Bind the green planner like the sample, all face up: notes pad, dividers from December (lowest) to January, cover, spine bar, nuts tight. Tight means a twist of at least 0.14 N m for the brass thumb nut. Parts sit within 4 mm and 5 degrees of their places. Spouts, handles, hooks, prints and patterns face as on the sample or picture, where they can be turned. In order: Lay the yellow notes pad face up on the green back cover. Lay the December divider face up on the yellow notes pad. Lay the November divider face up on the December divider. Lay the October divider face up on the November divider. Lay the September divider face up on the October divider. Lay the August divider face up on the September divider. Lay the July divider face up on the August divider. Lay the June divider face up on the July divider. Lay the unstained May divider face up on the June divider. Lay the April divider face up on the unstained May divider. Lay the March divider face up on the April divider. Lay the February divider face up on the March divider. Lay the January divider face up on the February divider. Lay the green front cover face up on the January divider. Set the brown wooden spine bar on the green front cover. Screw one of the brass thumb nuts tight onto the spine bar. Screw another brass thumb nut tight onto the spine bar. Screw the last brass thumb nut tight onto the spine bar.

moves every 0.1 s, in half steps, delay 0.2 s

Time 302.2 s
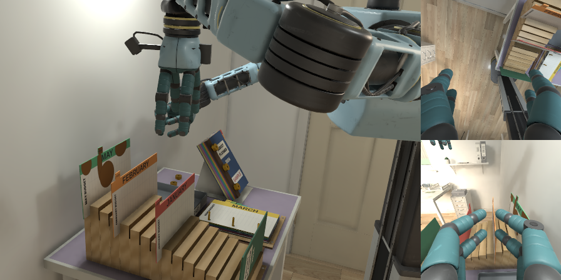C519 R474588517464520409407501537013t519486631i519515631m481514631r481486631e563547582 L489550420500600500511500599112t519566631i519434631m481434631r481566631e527514356

R497558486
R496550482
R495540480502500499500
R495536480
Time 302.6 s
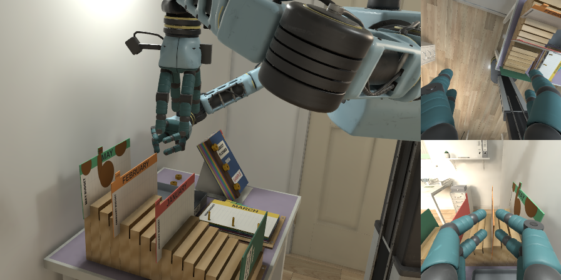C519 R472601515465520409407500536013t519486631i519515631m481514631r481486631e559553577 L489550420500600500511500599112t519566631i519434631m481434631r481566631e527514356

R496532482
R497526484
R498520488
R499512492
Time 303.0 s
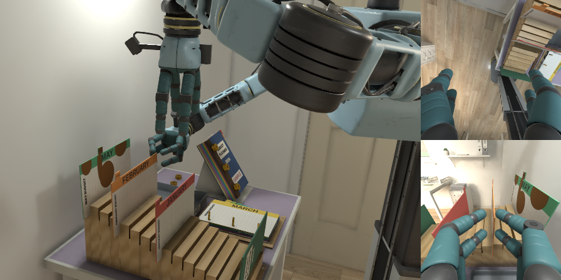C519 R471608511465521409407500536013t519486631i519515631m481514631r481486631e556557573 L489550420500600500511500599112t519566631i519434631m481434631r481566631e527514356

hold
hold
hold
Rt500504500i500495500m500496500r500504500
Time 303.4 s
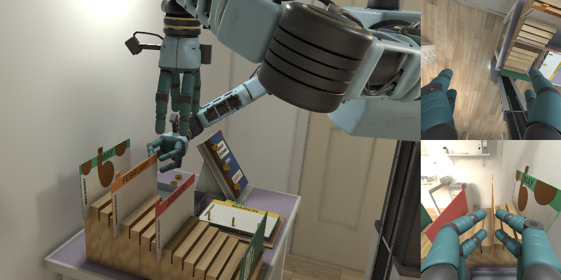C519 R470610510465521409407500536013t519486631i519515631m481514631r481486631e555559571 L489550420500600500511500599112t519566631i519434631m481434631r481566631e527514356

hold
Rt500505500i500495500r500504500
Rt500505500i500495500m500496500r500504500
Rt500505500i500495500m500496500r500504500
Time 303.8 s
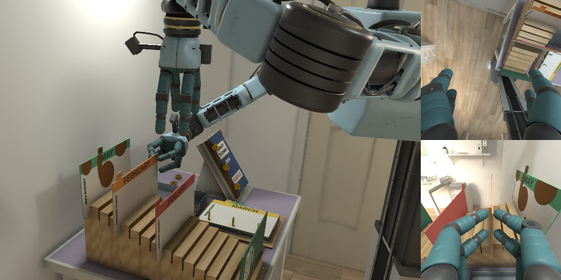C519 R470611510465521409407500536006t519489631i519511631m481511631r481489631e555559571 L489550420500600500511500599112t519566631i519434631m481434631r481566631e527514356

Rt500505500i500495500r500504500
Rt500499500i500500499r500504500
Rt500505497i500491496m500493497r500506497
Rt500514492i500478487m500480489r500519489
Rt500522487i500468479m500470480r500529480
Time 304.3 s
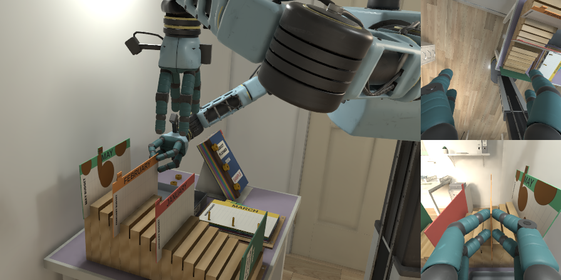C519 R470610510465521409407500536000t519492631i519509632m481509631r481493631e555559571 L489550420500600500511500599112t519566631i519434631m481434631r481566631e527514356

Rt500522487i500467477m500468478r500530479
R502490499
R502476499m500470479
R502452499
R504428501
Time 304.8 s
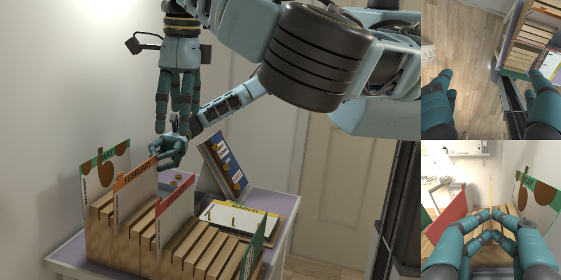C519 R470610510465521409407500536000t519494630i519506630m481506630r481495630e555559571 L489550420500600500511500599112t519566631i519434631m481434631r481566631e527514356

R506404504
R508384510
R509372514
R510366518
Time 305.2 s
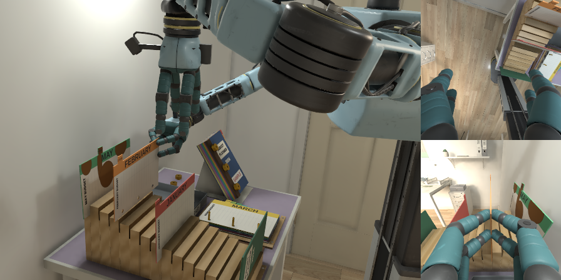C519 R471597510465522409407500536000t519494630i519506630m481506630r481495630e557553576 L489550420500600500511500599112t519566631i519434631m481434631r481566631e527514356

R513368519496500499500
R518376521496502499500e528434533
R531400523490506497500e540444530
R545426527483512495500e557454529
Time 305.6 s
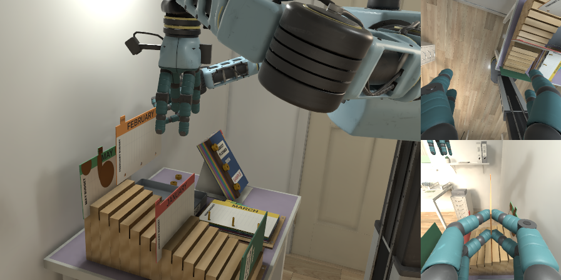C519 R472575513464521409407500537000t519494630i519506630m481506630r481495630e562542583 L489550420500600500511500599112t519566631i519434631m481434631r481566631e527514356

R564460531475518490500
R576482535470524487500
R585500536468528486500
R588506535466528487500
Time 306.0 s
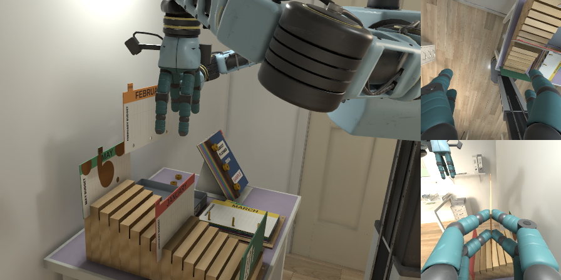C519 R480563518457514411411508544000t519494630i519506630m481506630r481495630e571533589 L489550420500600500511500599112t519566631i519434631m481434631r481566631e527514356

R590510534466528487500
R588512533465528485500
R587518531465528485500
R588524527465530485500
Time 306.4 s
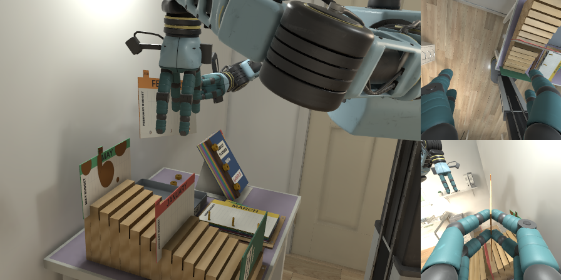C519 R494564525443501418421525555000t519494630i519506630m481506630r481495630e587526592 L489550420500600500511500599112t519566631i519434631m481434631r481566631e527514356

R589536520465530485500
R589546513466530487500
R589554512466530487500
R588556510466530487500
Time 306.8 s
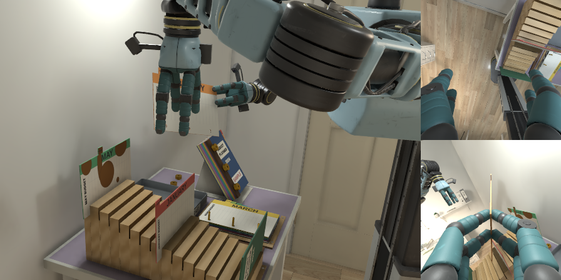C519 R509568530429492430435544561000t519494630i519506630m481506630r481495630e596518591 L489550420500600500511500599112t519566631i519434631m481434631r481566631e527514356

R589558507465528485500
R591558505463528485500
R591560505463528485500
R588560503466528487500
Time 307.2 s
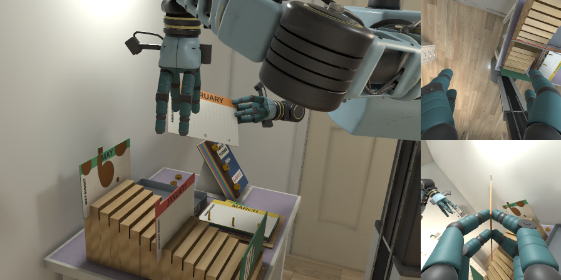C519 R524578532416486447451562561000t519494630i519506630m481506630r481495630e597519591 L489550420500600500511500599112t519566631i519434631m481434631r481566631e527514356

R585564500466528487500
R581566495466530487500
R574572489465530485500
R571578486465530485500
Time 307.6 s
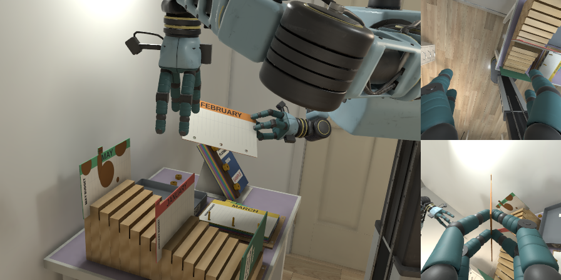C519 R538588534407485465467578554000t519494630i519506630m481506630r481495630e594529591 L489550420500600500511500599112t519566631i519434631m481434631r481566631e527514356

R568580483463528485500e487610462
R565582480464528487500
R559586482466528487500
R553590482466528487500e523592443
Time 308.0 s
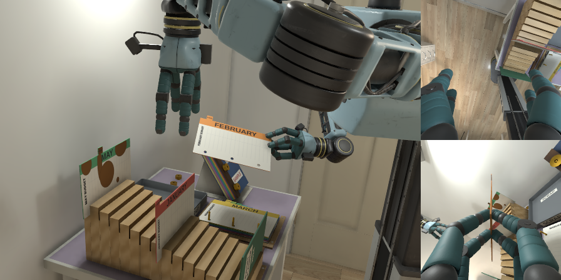C519 R550602533402489486484590541000t519494630i519506630m481506630r481495630e592546587 L489550420500600500511500599112t519566631i519434631m481434631r481566631e527514356

R542600487466528487500e540580439
R532610493468526486500e554570437
R520616502473524488500e555560434
R513616506479520488500
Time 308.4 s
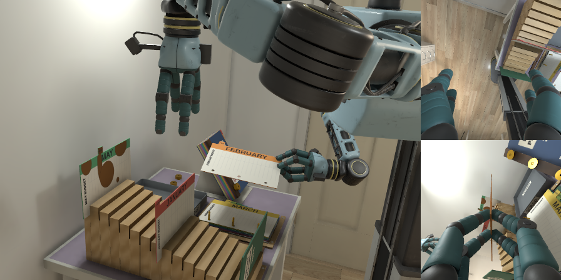C519 R558618531400495504496597524000t519494630i519506630m481506630r481495630e595562578 L489550420500600500511500599112t519566631i519434631m481434631r481566631e527514356

R506602506486514490500
R503582503491510493500
R502558499
R502538499497502497500
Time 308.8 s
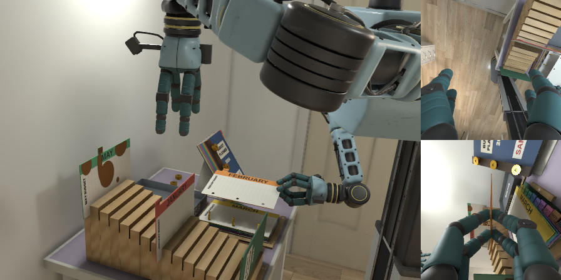C519 R560637532401501514503599512000t519494630i519506630m481506630r481495630e602572566 L489550420500600500511500599112t519566631i519434631m481434631r481566631e527514357

hold
hold
hold
hold
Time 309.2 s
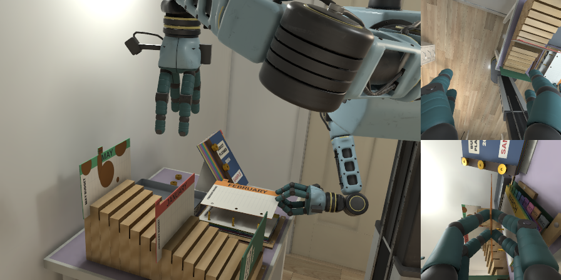C519 R560644532401503516505599510000t519494630i519506630m481506630r481495630e603577561 L489550420500600500511500599112t519566631i519434631m481434631r481566631e527514357

R501502496
R498502488
R495504480
R491504475
R493508475500502500500
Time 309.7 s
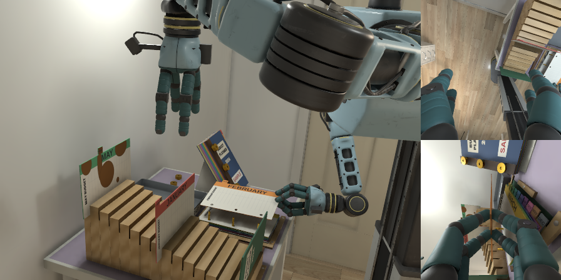C519 R560644531401504516505599510000t519494630i519506630m481506630r481495630e603577560 L489550420500600500511500599112t519566631i519434631m481434631r481566631e527514357

R495510480
R499512490
R501514496
R502514499
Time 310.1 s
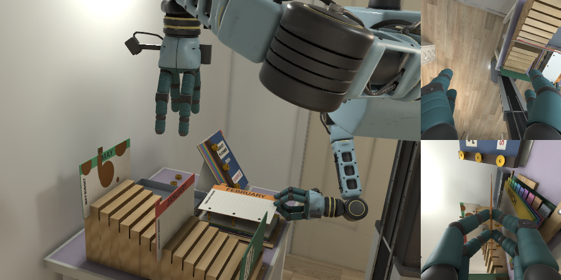C519 R559646527401504517505599510000t519494630i519506630m481506630r481495630e603579557 L489550420500600500511500599112t519566631i519434631m481434631r481566631e527514357

R502514499
R503516501498500501500
R503516501495500498500
R503518501487500494500
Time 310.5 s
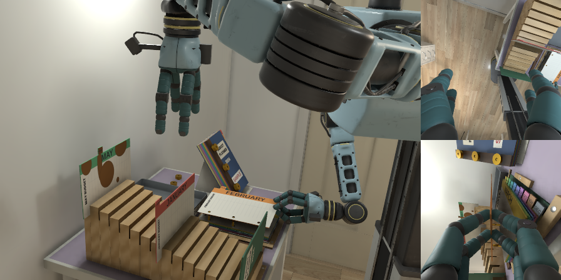C519 R559648527401504517505599510000t519494630i519506630m481506630r481495630e602580555 L489550420500600500511500599112t519566631i519434631m481434631r481566631e527514357

R501518502481502488500
R501514502479502477500
R501508502481502471500t500521488m500469478r500530479
R503502501488500470500e493472547
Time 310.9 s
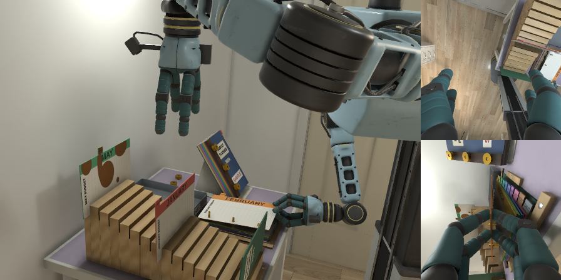C519 R559651527402509517510599503000t519494630i519506630m481506630r481495630e603580554 L489550420500600500511500599112t519566631i519434631m481434631r481566631e527514357

R502500499492500477500
R502498499495500487500
hold
hold
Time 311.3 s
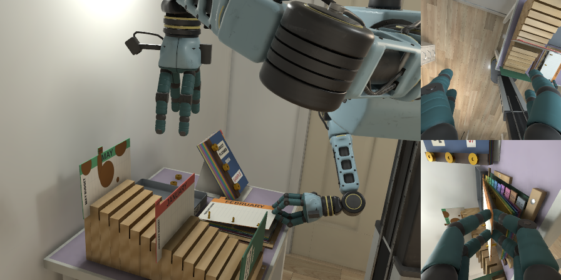C519 R558652527405526516525597495000t519495630i519506631m481506630r481495630e602576561 L489550420500600500511500599112t519566631i519434631m481434631r481566631e527514356

hold
R502500499t500515492i500474484m500475485r500523485
Rt500505498i500490496m500491496r500508496
Rt500499500i500501500m500501500r500499500
Rt500497500i500503500m500503500r500497500
Rt500495500i500505500m500505500r500495500
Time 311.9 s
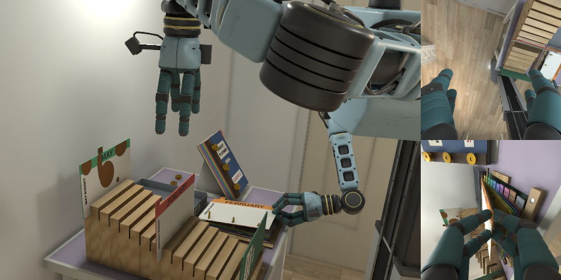C519 R559652527405527516527596494000t519495630i519507631m481507630r481495630e602576562 L489550420500600500511500599112t519566631i519434631m481434631r481566631e527514356

Rt500493500i500506499m500506499r500493500
Rm500505500r500494501
Rt500496501i500505500m500502501
Rm500501501
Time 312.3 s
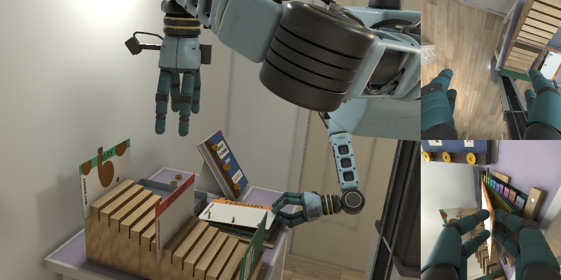C519 R559652527405528516527596494006t519489630i519511631m481512631r481490630e602576562 L489550420500600500511500599112t519566631i519434631m481434631r481566631e527514356

Ri500505501
hold
R506500500i500505501
R512500498
R521500493i500505501
R530498488i500505502
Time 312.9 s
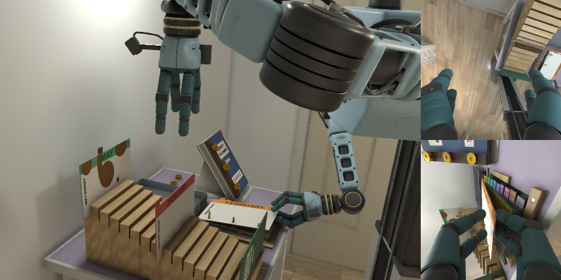C519 R559652527405528516527596494012t519485631i519513630m481515631r481486631e602575562 L489550420500600500511500599112t519566631i519434631m481434631r481566631e527514356

R537490485503498501500
R537480485505494502500i500502501
R531460487511490507500i500498500
R521440488517484511500i500496499
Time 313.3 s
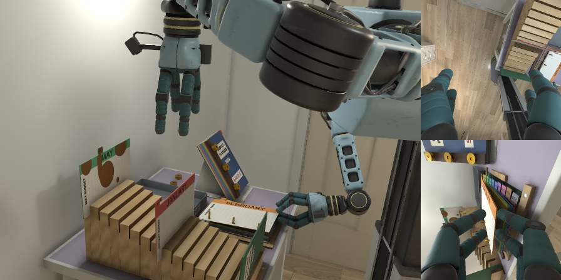C519 R563652526405528516527596495017t519485631i519518632m481515631r481486631e604576561 L489550420500600500511500599112t519566631i519434631m481434631r481566631e527514356

R506420492522478516500
R489406493527472518500e484462552
R473398497531470521500e476454559
R463396498531468523500e472448560
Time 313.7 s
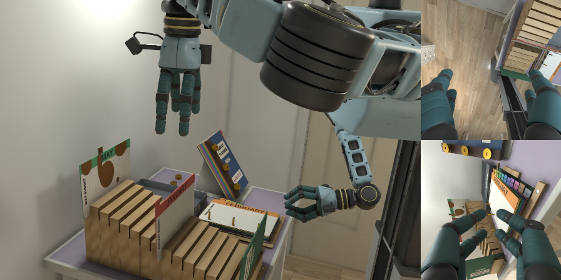C519 R567643523403522510523597505014t519485631i519516631m481515631r481486631e605573565 L489550420500600500511500599112t519566631i519434631m481434631r481566631e527514356

R457398498533468522500
R453400497533468522500
R450400496531468523500
R451400498531468523500
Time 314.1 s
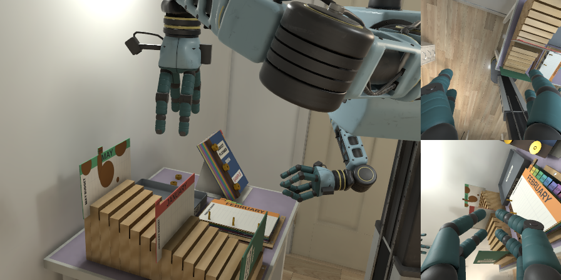C519 R561625522401511495509596526014t519485631i519515631m481515631r481486631e601564575 L489550420500600500511500599112t519566631i519434631m481434631r481566631e527514356

R451398498531468523500
R449398499531468523500
R448398497531466523500
R448400497533466522500
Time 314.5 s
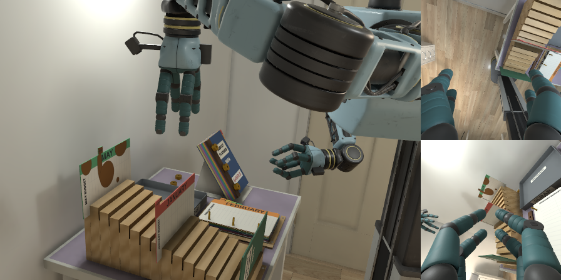C519 R552608522403502478492590543013t519485631i519515631m481515631r481486631e597551584 L489550420500600500511500599112t519566631i519434631m481434631r481566631e527514356

R448400497533468522500
R448404497531468523500
R449420492531468521500
R448440491531468521500
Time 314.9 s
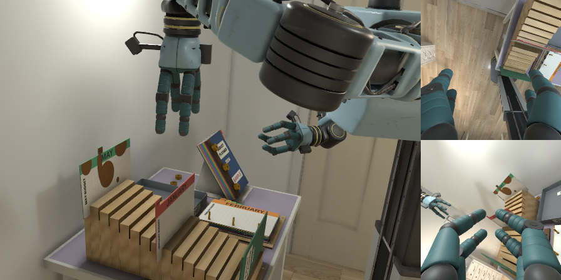C519 R543591521409497459472578556013t519485631i519515631m481515631r481486631e595533590 L489550420500600500511500599112t519566631i519434631m481434631r481566631e527514356

R445470487533468520500
R442494484533470520500
R439512483533470520500
R440520481530470519500
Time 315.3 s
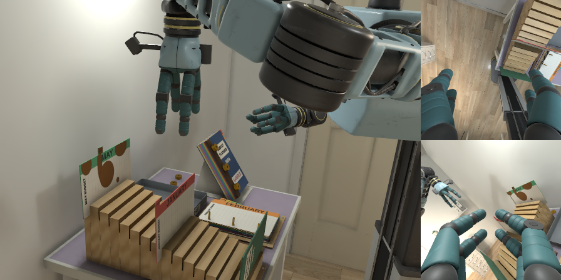C519 R534580519419495442452562562013t519485631i519515631m481515631r481486631e595520591 L489550420500600500511500599112t519566631i519434631m481434631r481566631e527514356

R440524481530468519500
R440524479532470519500
R438524479533470520500
R438524479533470520500
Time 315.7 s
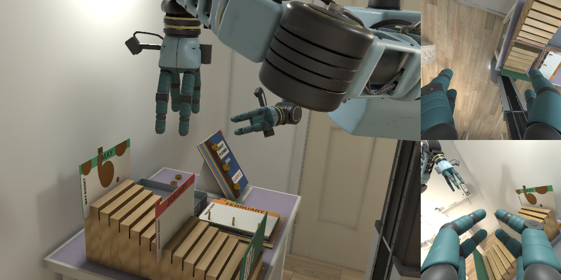C519 R523583515432498427434544561013t519485631i519515631m481515631r481486631e593524592 L489550420500600500511500599112t519566631i519434631m481434631r481566631e527514356

R438524479532470519500
R438524479532470519500
R440526479532472519500
R442528480532472519500
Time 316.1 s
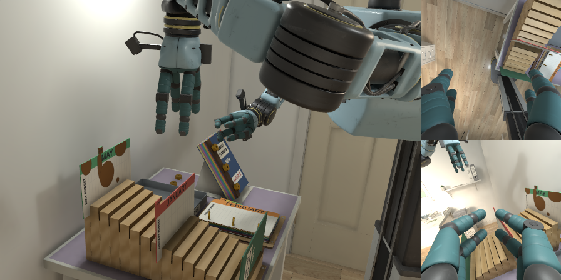C519 R513587511447505416419524553013t519485631i519515631m481515631r481486631e588533591 L489550420500600500511500599112t519566631i519434631m481434631r481566631e527514356

R449536482529476515500
R461546484523480511500
R476560485515488507500
R487570488
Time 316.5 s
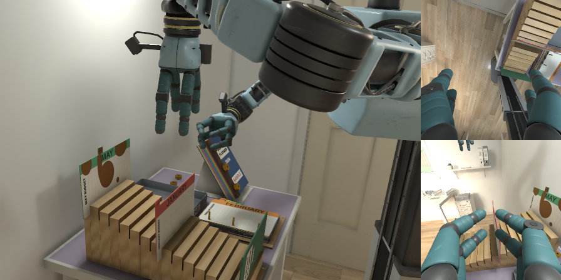C519 R502593508460516410409506541013t519485631i519515631m481515631r481486631e580541589 L489550420500600500511500599112t519566631i519434631m481434631r481566631e527514356

R494572487e471540476
R498568488503500501500
R497558486
R496550482
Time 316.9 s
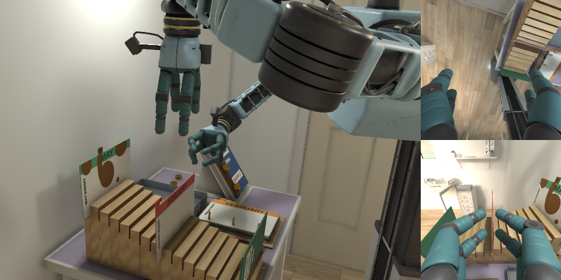C519 R499604506465520409407501536013t519485631i519515631m481515631r481486631e574548585 L489550420500600500511500599112t519566631i519434631m481434631r481566631e527514356

R495542480
R495536480
R496532482
R497526484
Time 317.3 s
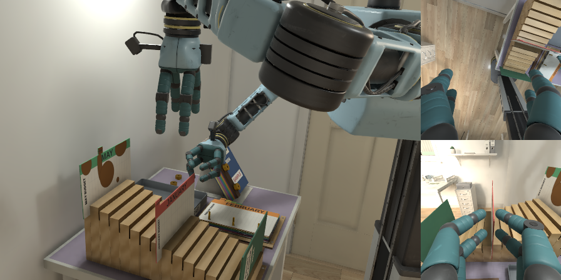C519 R498614503465521409407500536013t519485631i519515631m481515631r481486631e570554581 L489550420500600500511500599112t519566631i519434631m481434631r481566631e527514356

R498520488
R499512492
R501506496
hold
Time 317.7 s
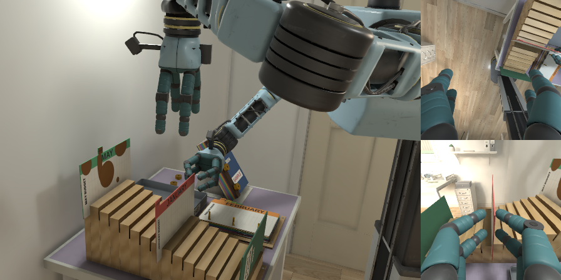C519 R497619500465521409407500536013t519485631i519515631m481515631r481486631e568558578 L489550420500600500511500599112t519566631i519434631m481434631r481566631e527514356

hold
hold
Rt500505500i500495500m500495500r500505500
hold
Rt500505500i500495500m500495500
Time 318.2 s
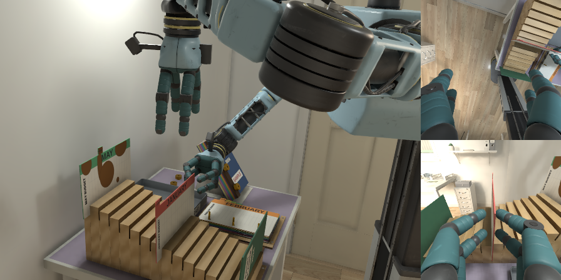C519 R497620500465521409407500536013t519485631i519515631m481515631r481486631e568559577 L489550420500600500511500599112t519566631i519434631m481434631r481566631e527514356

Rt500505500i500495500m500495500r500505500
Rt500505500i500495500m500495500r500505500
Rt500505500i500495500m500495500r500505500
R502494499t500505497i500493496m500492496r500506497
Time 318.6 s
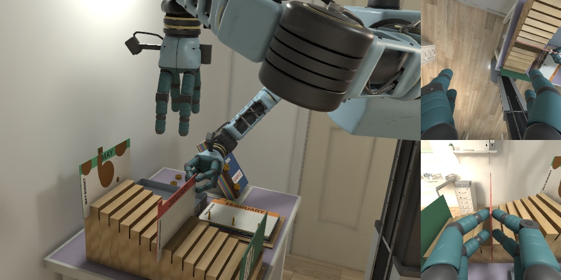C519 R497620500465521409407500536001t519492631i519509631m481509631r481492631e568559577 L489550420500600500511500599112t519566631i519434631m481434631r481566631e527514356

R502484499t500513492i500480488m500479488r500519489
R502466499t500521486i500469478m500468477r500530479
R503442501t500522486i500468477m500467476r500531477
R505416502t500521487m500468477
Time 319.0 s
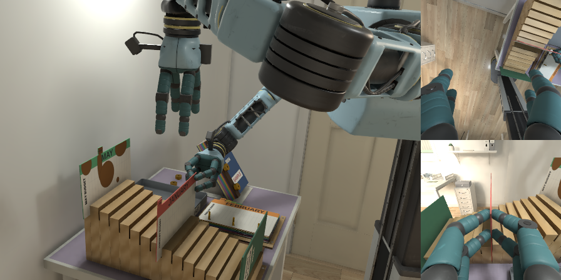C519 R496618500465521409407500536000t519494630i519506630m481507631r481494630e568558578 L489550420500600500511500599112t519566631i519434631m481434631r481566631e527514356

R506392506r500530478
R508376510
R510368516
R510368518
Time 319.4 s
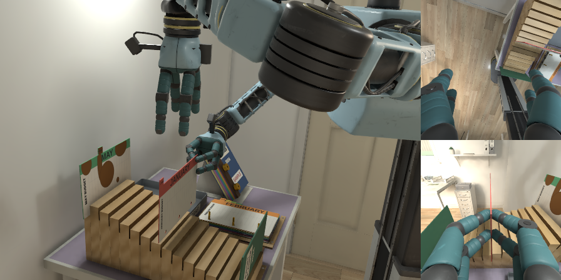C519 R497604501464522409407500536000t519495630i519506630m481506631r481495630e570551583 L489550420500600500511500599112t519566631i519434631m481434631r481566631e527514356

R514370521496500499500
R521386523491504499500
R531412527485510494500
R543444534478516493500
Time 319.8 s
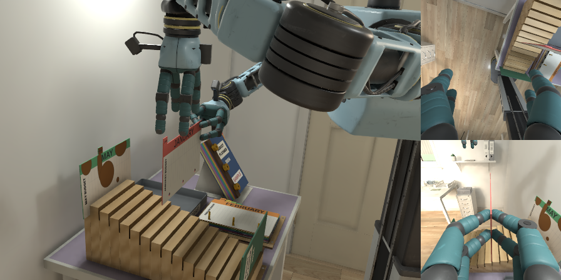C519 R498581504464521409407500537000t519495630i519506630m481506631r481495630e576537589 L489550420500600500511500599112t519566631i519434631m481434631r481566631e527514356

R556474540473520488500
R564494543468526488500
R566504545466528487500
R566508545466530487500
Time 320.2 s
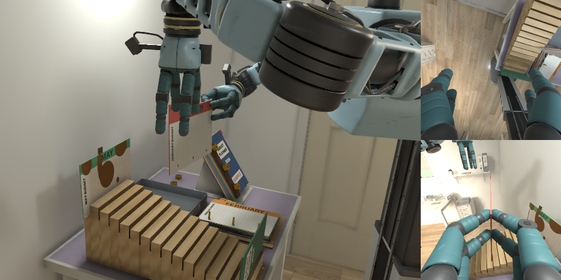C519 R506572510456513411411510545000t519495630i519506630m481506631r481495630e586527592 L489550420500600500511500599112t519566631i519434631m481434631r481566631e527514356

R566510545465530485500
R566512543465530485500
R566518538466530487500
R566524532466530487500
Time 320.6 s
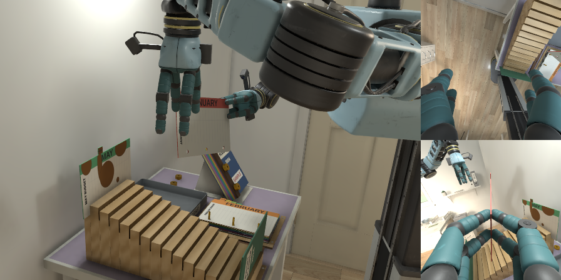C519 R517573518441500419422528556000t519495630i519506630m481506631r481495630e594520591 L489550420500600500511500599112t519566631i519434631m481434631r481566631e527514356

R566532526466530487500
R567538521465530485500
R567544517465530485500
R567544515465528485500
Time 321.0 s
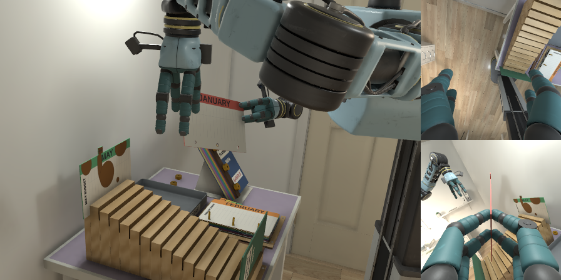C519 R527577524427490432436546562000t519495630i519506630m481506631r481495630e597517591 L489550420500600500511500599112t519566631i519434631m481434631r481566631e527514356

R566544513466528487500
R566544513466528487500
R566546513465530485500t500520488m500468476
R563548510465530485500
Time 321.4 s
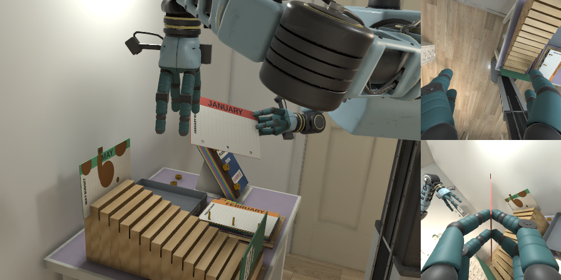C519 R538584528415485449453564561000t519495630i519506630m481506631r481495630e595524591 L489550420500600500511500599112t519566631i519434631m481434631r481566631e527514356

R560552507463530485500
R554558502464530487500
R547564496465528485500
R544570491465528485500e490594465
